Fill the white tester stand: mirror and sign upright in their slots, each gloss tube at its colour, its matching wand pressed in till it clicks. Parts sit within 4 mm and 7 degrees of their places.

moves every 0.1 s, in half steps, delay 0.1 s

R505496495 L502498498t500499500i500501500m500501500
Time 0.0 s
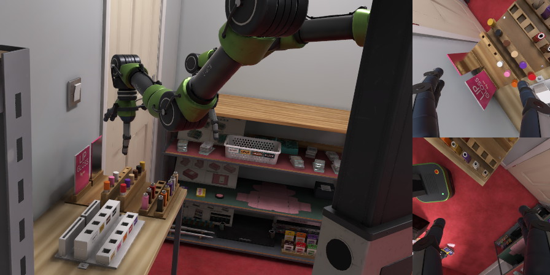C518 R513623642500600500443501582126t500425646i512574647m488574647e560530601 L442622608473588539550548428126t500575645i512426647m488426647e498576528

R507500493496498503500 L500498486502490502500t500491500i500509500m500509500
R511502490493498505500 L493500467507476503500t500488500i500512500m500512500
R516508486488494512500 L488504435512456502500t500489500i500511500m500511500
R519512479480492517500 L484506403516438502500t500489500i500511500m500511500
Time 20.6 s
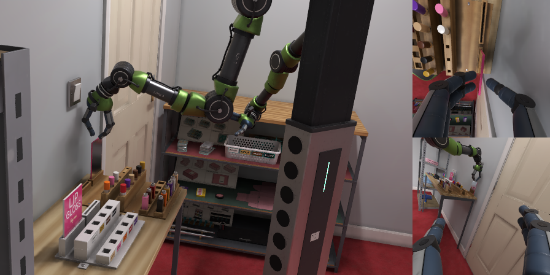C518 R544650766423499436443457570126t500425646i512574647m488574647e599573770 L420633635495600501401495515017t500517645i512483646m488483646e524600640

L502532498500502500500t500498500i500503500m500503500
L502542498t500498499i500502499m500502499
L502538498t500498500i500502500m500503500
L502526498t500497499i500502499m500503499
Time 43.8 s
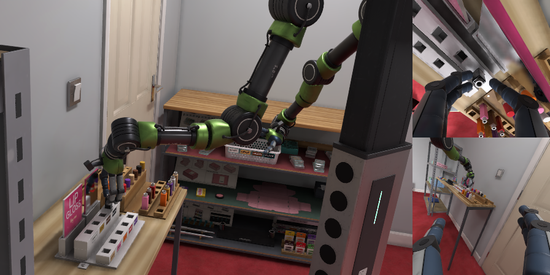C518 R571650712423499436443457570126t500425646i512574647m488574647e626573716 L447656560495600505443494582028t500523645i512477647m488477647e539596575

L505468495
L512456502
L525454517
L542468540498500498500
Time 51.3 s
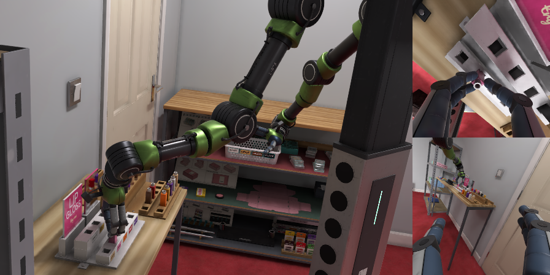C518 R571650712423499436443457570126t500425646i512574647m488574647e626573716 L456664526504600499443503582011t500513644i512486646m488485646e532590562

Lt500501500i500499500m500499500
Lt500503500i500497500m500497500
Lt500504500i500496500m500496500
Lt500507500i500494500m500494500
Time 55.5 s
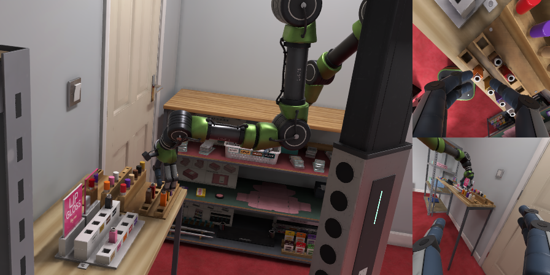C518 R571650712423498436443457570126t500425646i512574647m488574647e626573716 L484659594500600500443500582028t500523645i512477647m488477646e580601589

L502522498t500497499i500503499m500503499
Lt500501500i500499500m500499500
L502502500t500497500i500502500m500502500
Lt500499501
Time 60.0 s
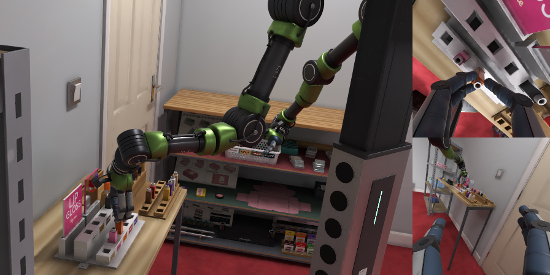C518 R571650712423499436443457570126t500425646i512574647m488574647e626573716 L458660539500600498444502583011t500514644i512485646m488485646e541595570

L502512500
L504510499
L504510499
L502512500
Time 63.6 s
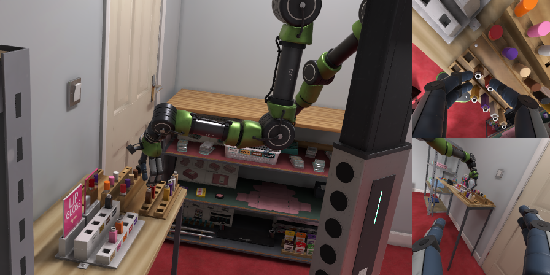C518 R571650713423498436443457570126t500425646i512574647m488574647e626573716 L471656596500600499443501582028t500523646i512477646m488478646e568601588

hold
hold
hold
L504514499502500500500
L504528499504500499500t500499500
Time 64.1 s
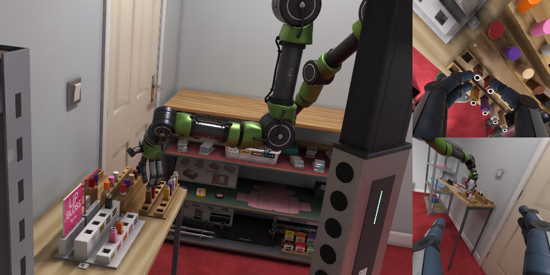C518 R571650712423499436443457570126t500425646i512574647m488574647e626573716 L471657596500600499443500582028t500523646i512477646m488478646e568601588

L504536497t500496499i500502500m500502500
L502532498t500499500
L502522498t500497499
Lt500501500
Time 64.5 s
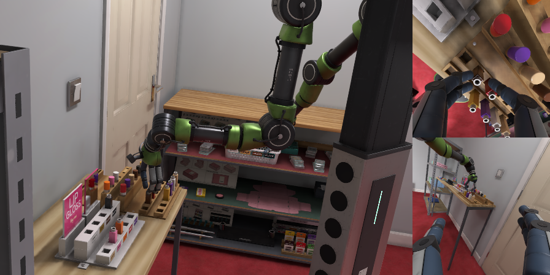C518 R571650712423499436443457570126t500425646i512574647m488574647e626573716 L472663596500600501443499582025t500521645i512479646m488479646e568601588

hold
Lt500497500i500504500m500504500
hold
Li500505500m500504500
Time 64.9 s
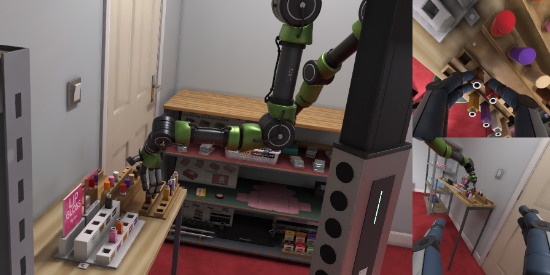C518 R571650712423499436443457570126t500425646i512574647m488574647e626573716 L472664596500600501443499582024t500521645i512480646m488480646e568601588

Lt500496500i500505500m500505500
Lt500496500i500505500
Li500505500m500505500
Lt500498499i500502499m500502499
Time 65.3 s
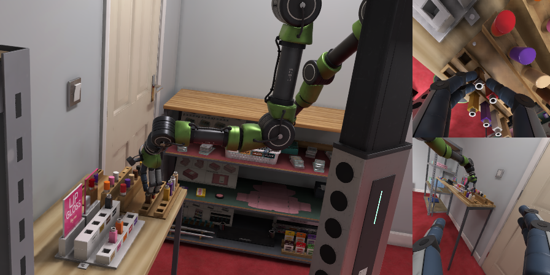C518 R571650712423499436443457570126t500425646i512574647m488574647e626573716 L472664596500600501443499582014t500516645i512485647m488485647e568601588

Lt500492497i500506498m500506498
Lt500486494i500510496m500510496
Lt500485493i500512495m500511495
L500494500t500486494i500513495m500513495
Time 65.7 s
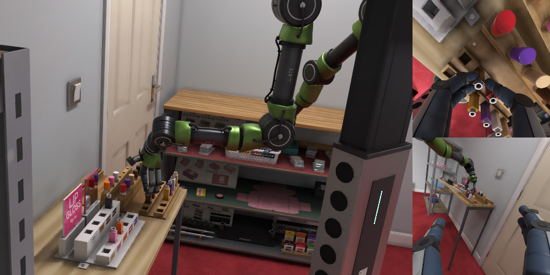C518 R571650712423499436443457570126t500425646i512574647m488574647e626573716 L472664596500600501443499582012t500514644i512486647m488486646e568601588

L502476500
L501456496
L500442474
L496442448500500502500
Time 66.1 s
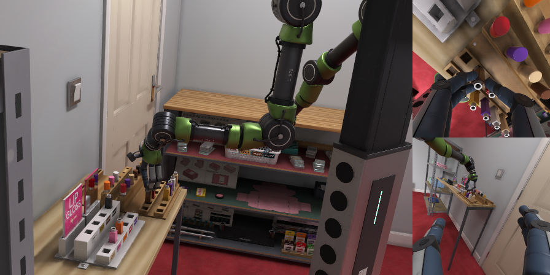C518 R571650712423499436443457570126t500425646i512574647m488574647e626573716 L472659595500600501443499582011t500514644i512486646m488486646e568601588

L486450421
L474460403500500502500
L460466393500500502500
L452470392501500504500
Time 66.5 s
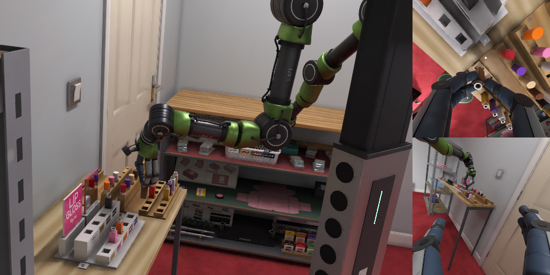C518 R571650713423498436443457570126t500425646i512574647m488574647e626573716 L468651581498600501443498582011t500514644i512486646m488486646e564601587

L446470395
L444470397
L441470400499500504500
L437472404
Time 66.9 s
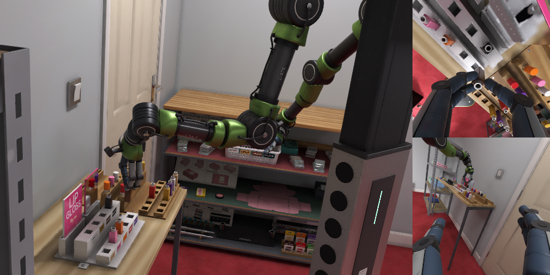C518 R571650712423499436443457570126t500425646i512574647m488574647e626573716 L458646562497600502443496582011t500514644i512486646m488486646e551600581

L437482418
L440494434500498502500
L458516460
L479530479
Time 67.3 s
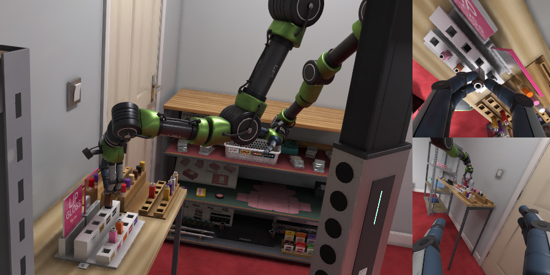C518 R571650712423499436443457570126t500425646i512574647m488574647e626573716 L447644548495600502443495582011t500514644i512486646m488486646e538595572

L495528493
L502514498
hold
hold
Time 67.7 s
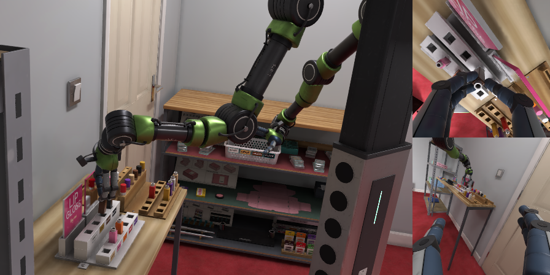C518 R571650712423499436443457570126t500425646i512574647m488574647e626573716 L445648546495600502443495582011t500514644i512486646m488486646e535593570

hold
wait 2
L504498501
hold
Lt500488495i500514494
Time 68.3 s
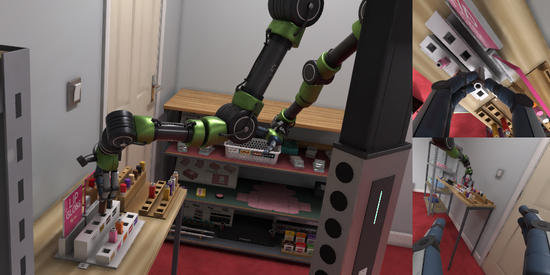C518 R571650712423499436443457570126t500425646i512574647m488574647e626573716 L445648547495600502443495582011t500514644i512486646m488486646e535593570

hold
hold
L502498500500502500500
L502498500498504500500
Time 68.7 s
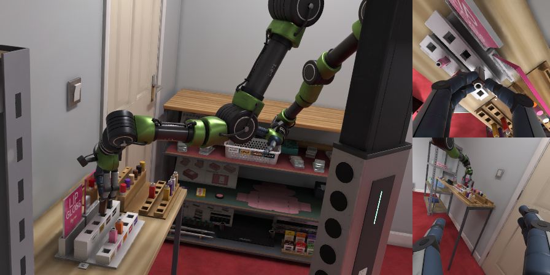C518 R571650712423499436443457570126t500425646i512574647m488574647e626573716 L445648547495600502443495582011t500514644i512486646m488486646e535594570

L502502502
L504506501
L504510501
L504510499
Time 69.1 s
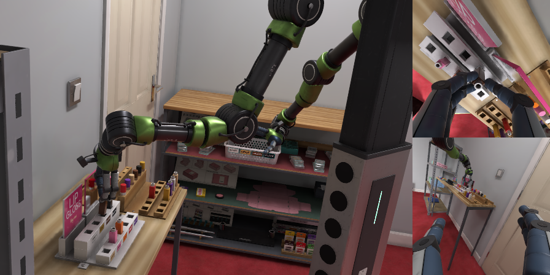C518 R571650712423499436443457570126t500425646i512574647m488574647e626573716 L445649547495600501444496583011t500514644i512486646m488486646e535593571

L502510500
L502512500
L502512500
L502512500
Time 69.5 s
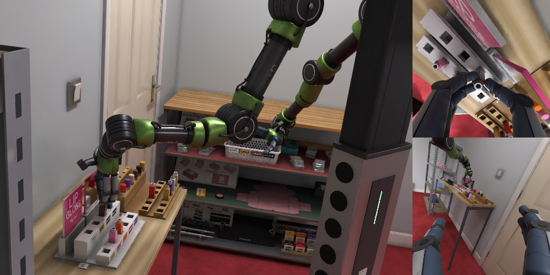C518 R571650712423499436443457570126t500425646i512574647m488574647e626573716 L445652547495600501444496583011t500514644i512486646m488486646e535593571

L502510500
L500510500
L502512500
L502512500
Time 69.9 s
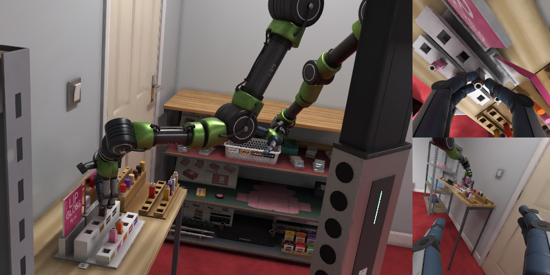C518 R571650712423499436443457570126t500425646i512574647m488574647e626573716 L445654547495600501444496583011t500514644i512486646m488486646e535593571

L502510500
hold
hold
hold
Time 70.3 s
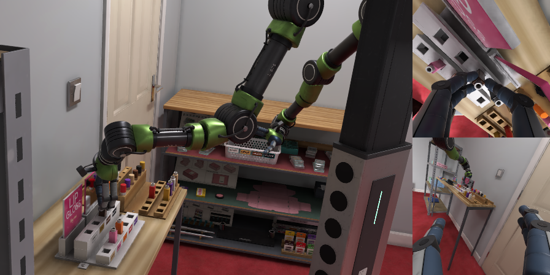C518 R571650712423499436443457570126t500425646i512574647m488574647e626573716 L445656547495600501444496583011t500514644i512486646m488486646e534593570

Lt500490497i500511496m500510496
Lt500496499i500504499m500504499
Lt500501500i500499500m500499500
Lt500502500i500498500m500498500
Lt500503500i500497500m500497500
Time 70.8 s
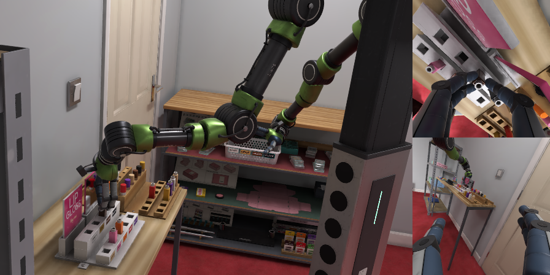C518 R571650712423499436443457570126t500425646i512574647m488574647e626573716 L445656547495600501444496583014t500516645i512485647m488485646e534593570

Lt500504500i500496500m500496500
Lt500506500i500493500m500493500
hold
Li500496500
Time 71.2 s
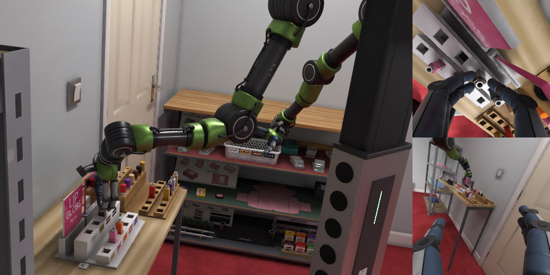C518 R571650712423499436443457570126t500425646i512574647m488574647e626573716 L445656547495600501444496583024t500521645i512480647m488480646e534593570

Lt500502501
L502496500
L504478497
L506460497
L518452512
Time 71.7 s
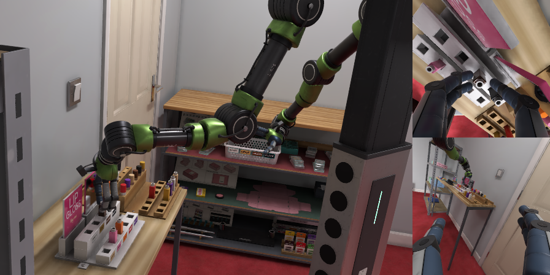C518 R571650712423499436443457570126t500425646i512574647m488574647e626573716 L445655547495600501444496583029t500524646i512478647m488477646e534593570

L533456532
L549472561500500498500
L563486582
L569498595
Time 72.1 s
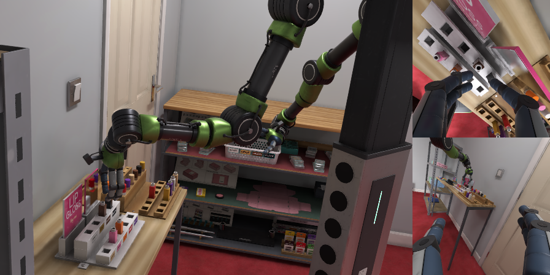C518 R571650712423499436443457570126t500425646i512574647m488574647e626573716 L449648552495600501444496583029t500524646i512477647m488477646e540596574

L571502597499500496500
L571504599
L571504599501500496500
L571504599
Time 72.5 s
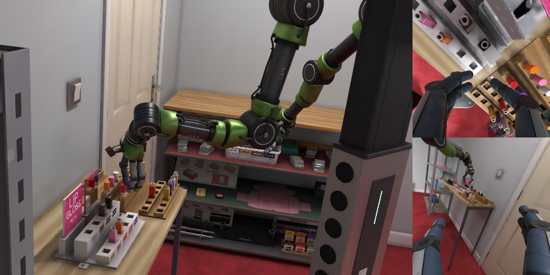C518 R571650712423499436443457570126t500425646i512574647m488574647e626573716 L461648569497600500444498583029t500524646i512477647m488477646e554600583

L571506597501500496500
L569506597
L569508597500498498500
L566514591500498498500
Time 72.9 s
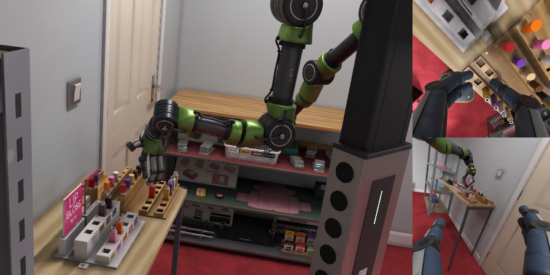C518 R571650712423499436443457570126t500425646i512574647m488574647e626573716 L474649587499600500444499583029t500524646i512477647m488477646e569601588

L561522582
L543532558
L525538533
L510532513
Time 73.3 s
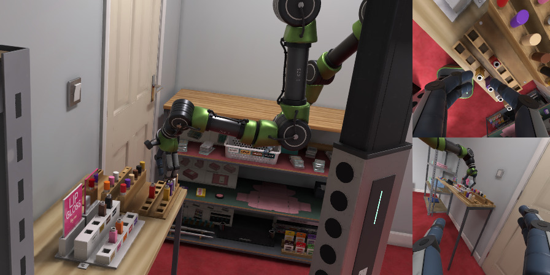C518 R571650713423498436443457570126t500425646i512574647m488574647e626573716 L485653603500600499443500582029t500524646i512477647m488477646e581601588

hold
hold
L502500498
L502500498
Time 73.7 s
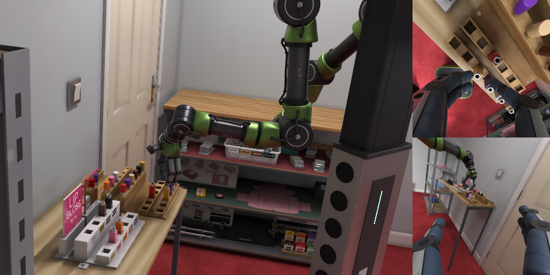C518 R571650712423499436443457570126t500425646i512574647m488574647e626573716 L486657604500600500443500582029t500524646i512477647m488477646e582600587

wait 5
L500500498
hold
hold
hold
L502514498
L501528496502500500500t500499500
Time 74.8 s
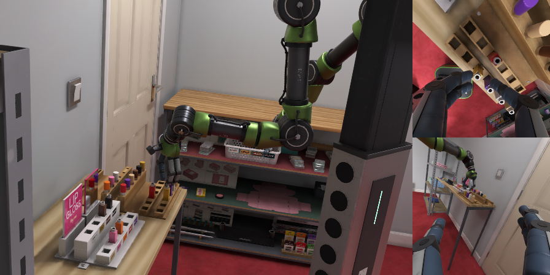C518 R571650712423498436443457570126t500425646i512574647m488574647e626573716 L485657604500600500443500582029t500524646i512477647m488477646e582600587

L501536496t500496499i500503500m500502500
L502534498t500498500i500502500
L502522500t500496499i500503500
Lt500500501i500501500
